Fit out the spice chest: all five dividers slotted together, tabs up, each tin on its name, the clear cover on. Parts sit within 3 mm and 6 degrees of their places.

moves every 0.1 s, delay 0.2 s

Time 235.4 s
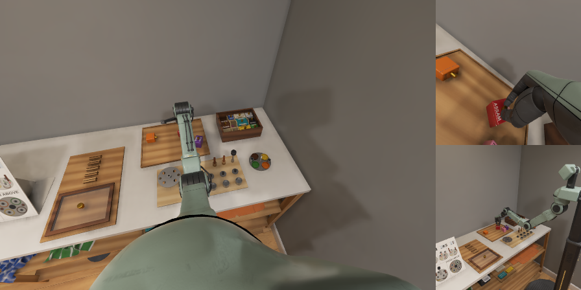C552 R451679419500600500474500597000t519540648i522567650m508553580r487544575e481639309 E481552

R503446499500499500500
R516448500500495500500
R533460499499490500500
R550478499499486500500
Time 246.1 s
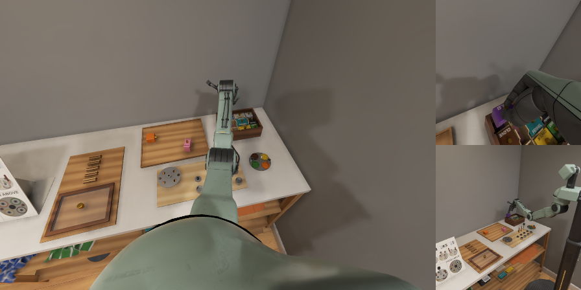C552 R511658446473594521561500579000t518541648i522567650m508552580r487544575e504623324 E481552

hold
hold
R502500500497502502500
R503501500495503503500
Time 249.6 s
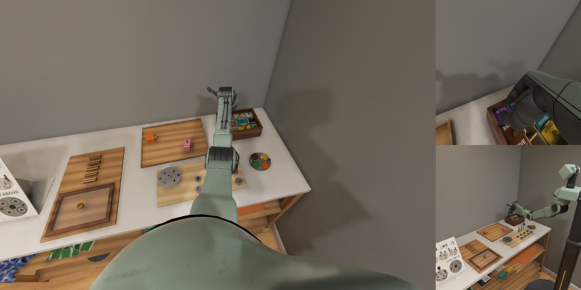C552 R507664443472595516561505579013t519533648i521578650m508552586r487547578e503625322 E481552

R465503461498487496500
R462503459498485496500
R461503457498484496500
R461503457499484496500
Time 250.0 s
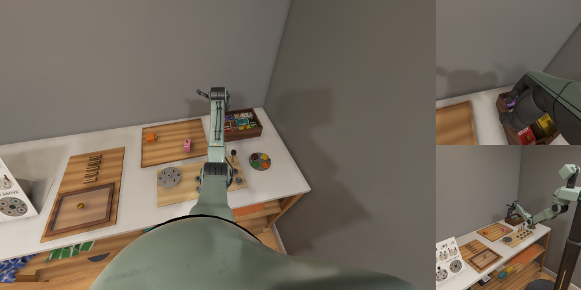C552 R495663429475596511547503588013t519533649i520579650m508552589r487548580e497638311 E481552

R461503458499485496500
R461504457499485496500
R462507459499487497500
R466512463499489498500
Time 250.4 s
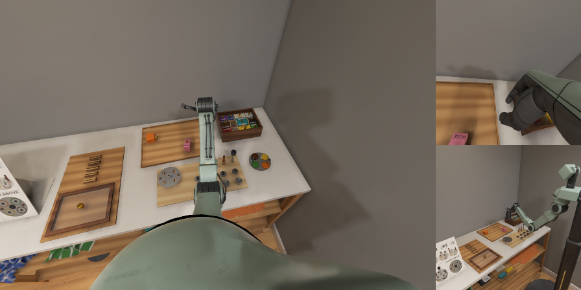C552 R478663410480598505527500596013t519533649i520579650m508552589r487548580e492649299 E481552

R475518473499492498500
R487523486499495499500
R496520496
hold
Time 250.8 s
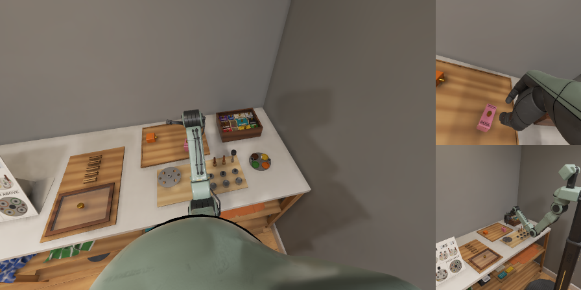C552 R465671396483599502512500599013t519533649i520579650m508552589r487548580e489655289 E481552

R500502500
R500500499
hold
R496503500500499500500t500503500i500496500
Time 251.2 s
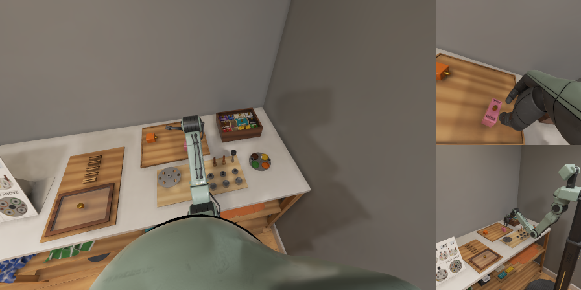C552 R465673396483598502511500599013t519533649i520579650m508552589r487548580e489655288 E481552

R489509502t500505500i500495500
R486512502500499500500i501495500
R489512501t500504500i501494500
R494509500t500504500i501495500
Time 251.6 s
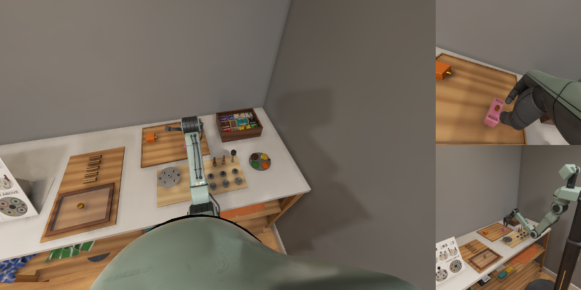C552 R462676396483598501510500599008t519537649i521575650m508552589r487548580e488656288 E481552

R498505500t500504500i500495500
R500502500t500504500i500499500
R500501500t500499500i500499500
Rt500506498i501492497m500500499r500500499
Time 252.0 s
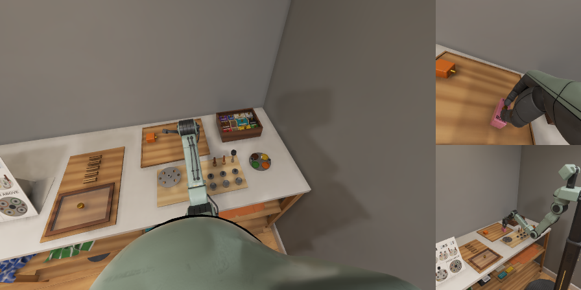C552 R460679396483598501510500600001t520541649i521571651m508552589r487548580e487656287 E481552

R500501500t501512496i502485495m500500496r500500496
Rt502518494i503482493
Rm500500496r500500496
Rm500500496r500500497
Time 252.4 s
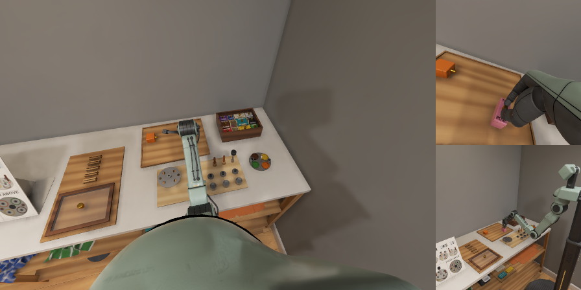C552 R460679396483598501510500600000t520542648i522568650m508552586r487549576e487656287 E481552

Rm500500496r500500497
Rm500500496r500500497
Rm500500496r500501497
hold
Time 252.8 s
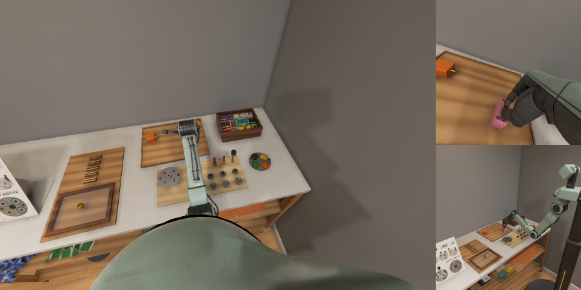C552 R460679396483598501510500600000t519542648i522568650m508553581r487549572e487656287 E481552

Rm500500498r500498501
Rr500498502
hold
Rr500498502
hold
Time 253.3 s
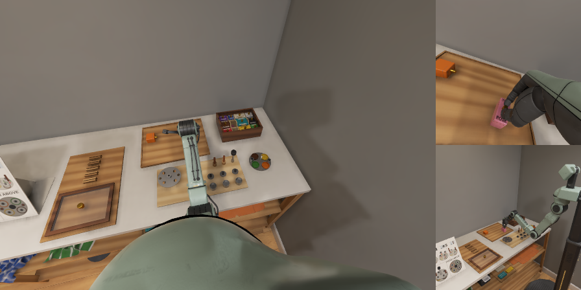C552 R460679396483598501510500600000t519542648i522568650m508553578r487546575e487656287 E481552

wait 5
R500486500
R500470500
R500455500
R502446501
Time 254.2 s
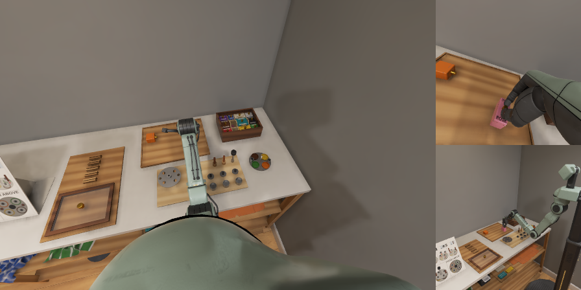C552 R460671396483598502510500600000t519542648i522568650m508553578r487546575e487655289 E481552

R512448508500499500500
R525458516500498500500
R540477524499498500500
R550493529499497500500
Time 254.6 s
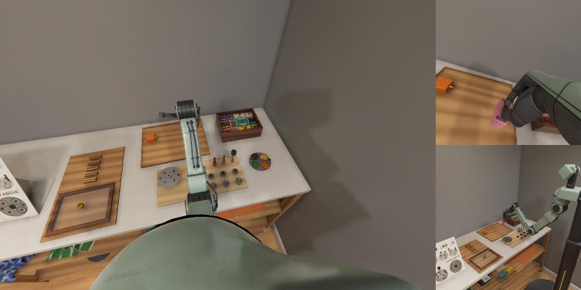C552 R465652400483598502509499600000t519542648i522568650m508553578r487546575e488648300 E481552

R554501531500497500500
R554502531501497500500
R553501531501497500500
R553501531501496500500
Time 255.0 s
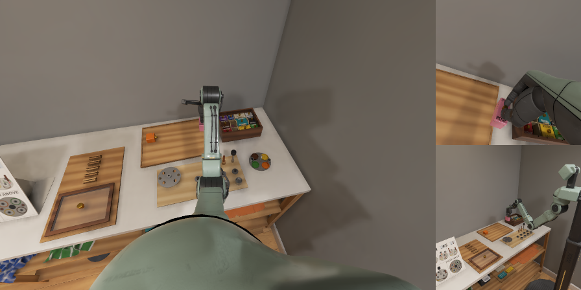C552 R491651414483598500503501600000t519542648i522568650m508553578r487546575e499640309 E481552

R553501532501497500500
R553502532501498500500
R548503529501498500500
R543504525501498499500
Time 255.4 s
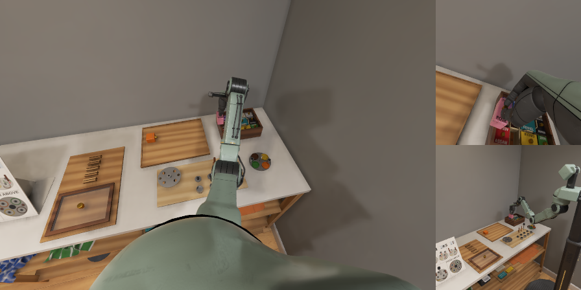C552 R514652428482598499498501600000t519542648i522568650m508553578r487546575e512628319 E481552

R531511518
R518519511
R507517505501500500500
hold
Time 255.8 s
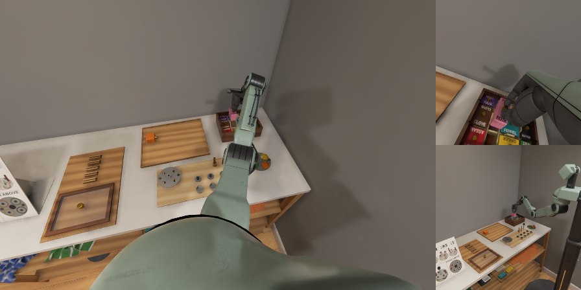C552 R526657435483598498496501600000t519542648i522568650m508553578r487546575e520618324 E481552

hold
hold
R499504501501497500500
R500507502501494500500
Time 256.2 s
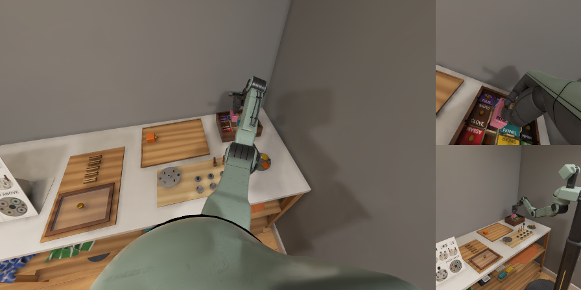C552 R526658435483598499496501600000t519542648i522568650m508553578r487546575e520618324 E481552

R501509502
R500510501
R499511500
R499512499
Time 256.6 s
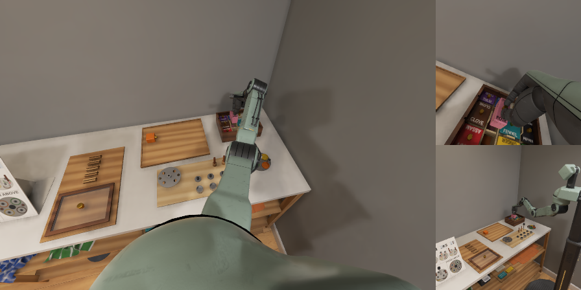C552 R526662436483598499491500600000t519542648i522568650m508553578r487546575e521617325 E481552

R500514500
R500516500
R500518500
R500519499
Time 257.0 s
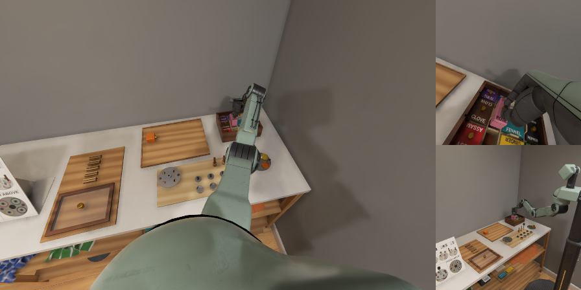C552 R526669436483598499491500600000t519542648i522568650m508553578r487546575e521618324 E481552

R500518500
R500517500
R500513500
R500508500
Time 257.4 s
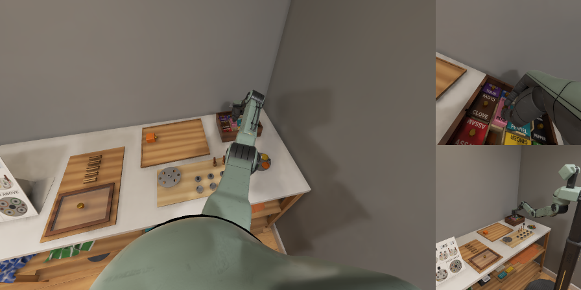C552 R526677436483598499491500600000t519542648i522568650m508553578r487546575e521618324 E481552

hold
hold
hold
hold
R500501500t501508497i501492497r500499501
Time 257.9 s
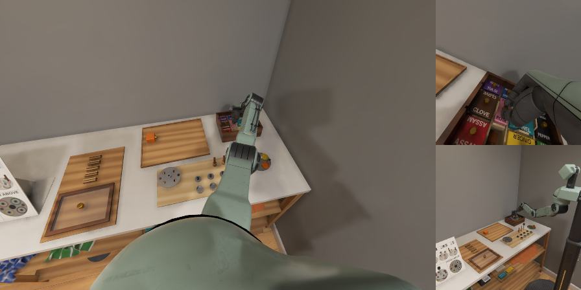C552 R526679436483598499491500600000t519542648i522568650m508553578r487546575e521618324 E481552

Rt499500500i500499500r500500499
R500499500t500499500i500501500r500501500
R500496500r500501500
R500494499t501500500i500501500
R500491499t501499500
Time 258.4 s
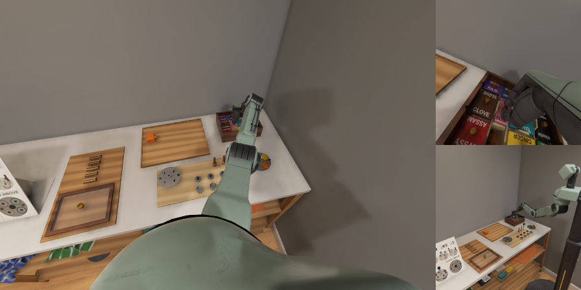C552 R526679436483598499491500600002t519540648i522570650m508553578r487546574e521618324 E481552

R500481500t500495500i499505500m500500501
R497471500t500491500i499510500m500501504r500501503
R482467496499499502500t500489500i498513500m500500505r500502504
R465471493499498505500t500488500i498513500
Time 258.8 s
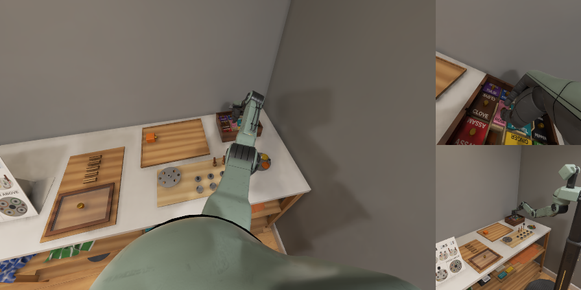C552 R526672436483598499491499600006t519537648i521572650m508553579r487546575e520619324 E481552

R451483491499498507500t500488500i499512500m500500503r500501502
R443496489499498508500t500488500i500511500m500500503
R440503488498498509500t500489500i500511500
R440503488498498510500t500490500i500510500m499500505
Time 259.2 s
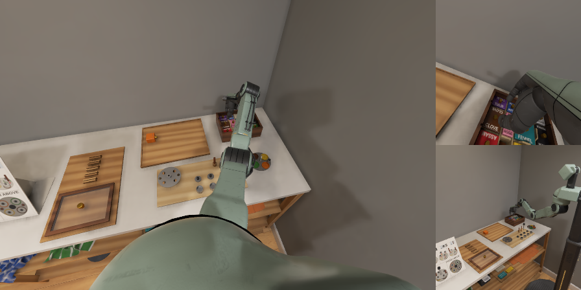C552 R509662433475597498489499599029t519523648i519589650m508553584r487548579e513625321 E481552

R440502488499498510500t500494500
R440502488498498511500
R441502488498498511500m500500501
R441502489498498511500
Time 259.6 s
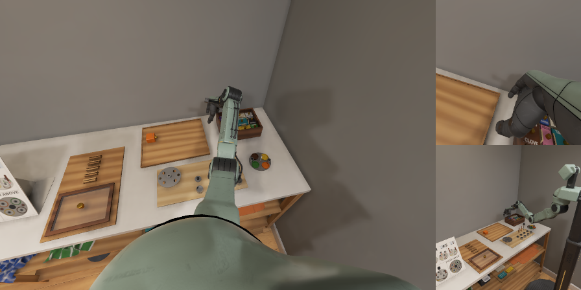C552 R479663427460592494486500599045t519512648i519600650m507553589r487548579e503632317 E481552

R441503489498498511500
R440503488498497511500
R440502488499498511500
R441502488499498510500
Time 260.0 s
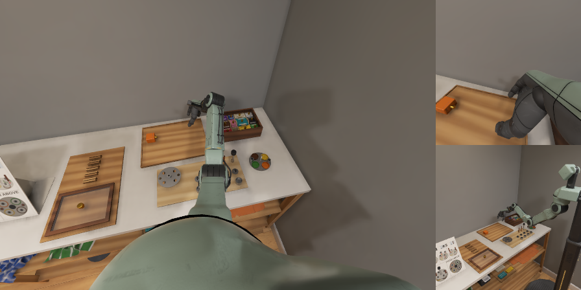C552 R451664421446584490482500598046t519512648i519600650m508553590r487548579e495636314 E481552

R441502488498498509500
R443505489498499508500
R453518491499499507500
R466531493499499506500
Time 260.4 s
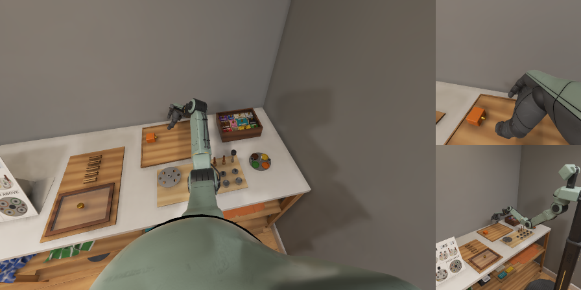C552 R428664417437576487480500598046t519512648i519600650m508553590r487548579e485638311 E481552

R483533496499499504500
R496528499500500503500
R502517501
hold
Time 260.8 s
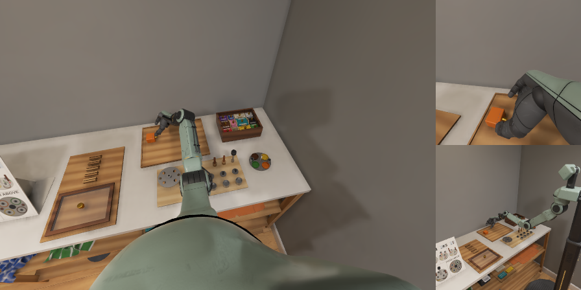C552 R415677414431571484478500598046t519512648i520600650m508553590r487548579e482638310 E481552

hold
hold
R492508498
R483516496
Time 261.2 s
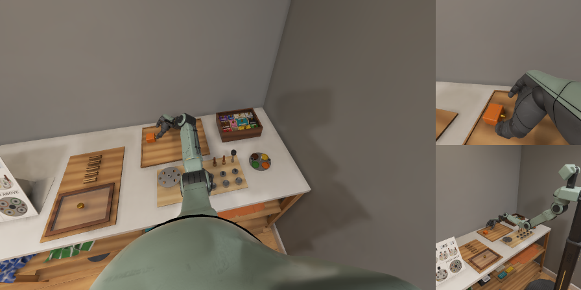C552 R415679414431571485479500598046t519512648i519600650m508553590r487548579e482638310 E481552

R480520495
R481519495
R486515496
R490509498
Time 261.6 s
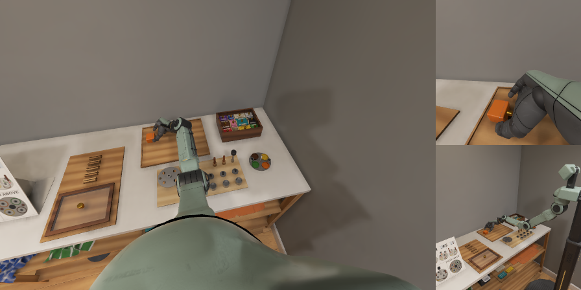C552 R407688412431571485478500598046t519512648i519600650m508553590r487548579e479637310 E481552

R495504499
hold
hold
hold
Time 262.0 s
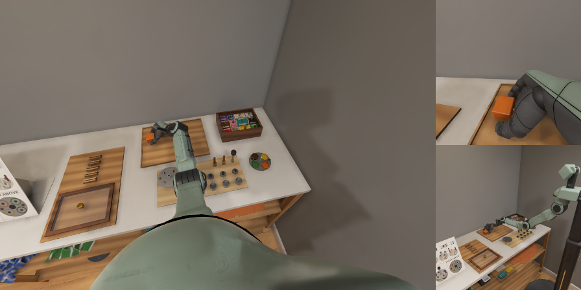C552 R405690412431571485479500598046t519512648i519600650m508553590r487548579e477637310 E481552

R500500500
Rt500503500i500499500
Rt500506500i500495500
hold
Rt500505500i500495500
Rt500504500i500495500
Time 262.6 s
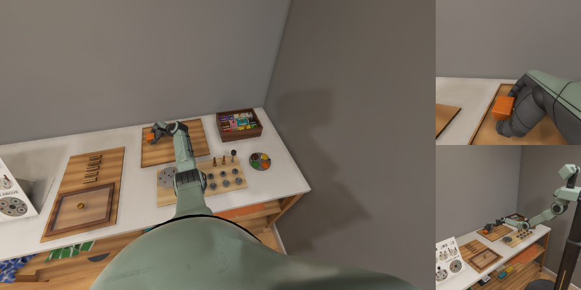C552 R404690412431571485479500598038t519517648i520596650m508553590r487548579e477637310 E481552

Rt500504500i500495500
Rt500503500i500495500
Rt500503500i500495500
Rt500503500i500495500
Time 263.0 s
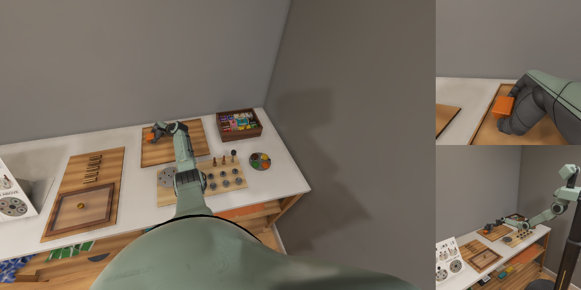C552 R404690412431571485479500598032t519521648i520591650m508553590r487548579e477637310 E481552

Rt500504500i500494500
Rt500502500i500497499
Rt501508499i501491498m500500498r500501498
Rt502515498i502485497m500500496r500500496
Rt502518497i502483497
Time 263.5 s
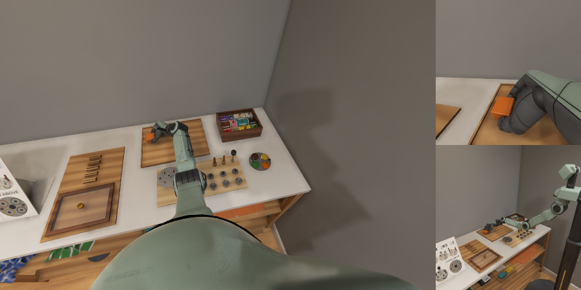C552 R404690412431571485479500598029t519522649i520588650m508553590r487548579e477637310 E481552

Rt501519497i502482497m500500496r500500497
Ri502482496m500500496r500500497
Rm500500496r500500497
Rm500500496r500501497
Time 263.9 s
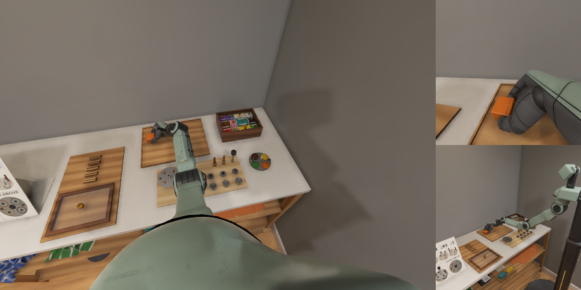C552 R404690412431571485479500598027t519523649i520587650m508553585r487548575e477637310 E481552

Rm500500496r500501497
hold
Rm500500497r500501497
hold
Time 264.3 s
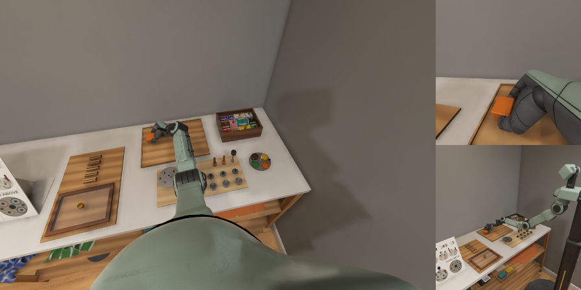C552 R404690412431571485479500598027t519523649i519586650m508553579r487549570e477637310 E481552

Rt501519496m500501498r500501498
hold
Rm500501499r500502499
R500499500
R500493500
R500487500500499499500
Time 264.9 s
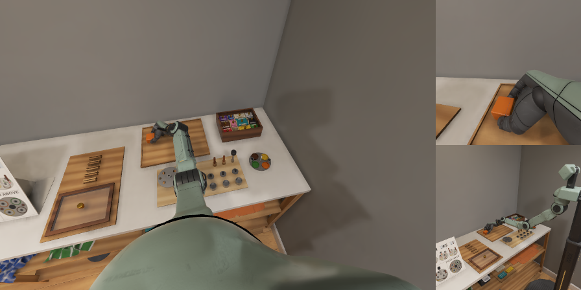C552 R404689412431571485479500598028t519523649i519586650m508554576r487552567e477637310 E481552

R499485500501497494500
R499485499503496488500
R498486499505494482500
R497488498507492477500
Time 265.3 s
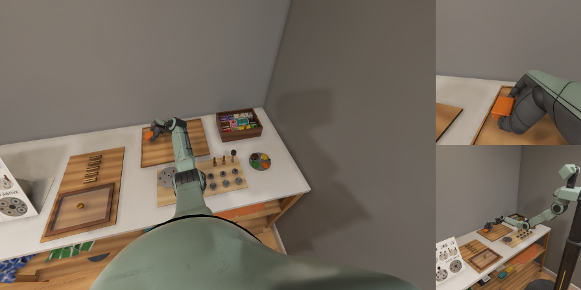C552 R405684411438577484475500597028t519523649i519586650m508554576r487552567e476637310 E481552

R497488498508491476500
R497490497508492476500
R497491497509492476500
R497494496510491477500
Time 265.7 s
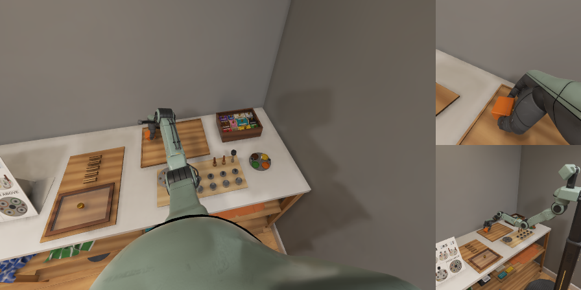C552 R405680411471595489464500593028t519523649i519586650m508554576r487552567e469633311 E481552

R497496496511491477500
R497498496512492477500
R497500495512492478500
R497503494513491478500
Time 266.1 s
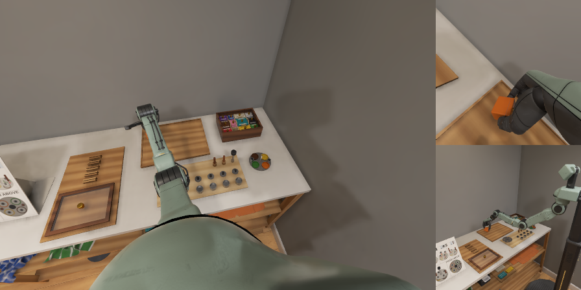C552 R406678410506600504452500588028t519523649i519586650m508554576r487552567e461632308 E481552

R498505494514491478500
R498507494514492479500
R499509494515492480500
R500510494515492481500
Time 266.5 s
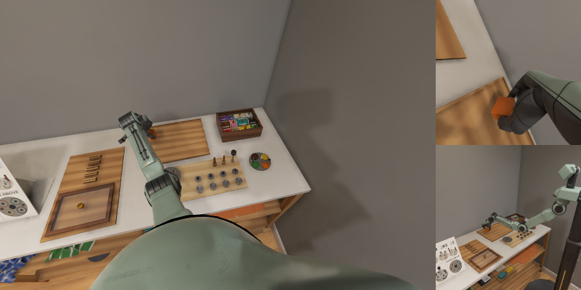C552 R406680409536590526441500581028t519523649i519586650m508554576r487552567e455636301 E481552

R500512495513493484500
R500512496510495488500
R500514498506497493500
R500515499502499498500
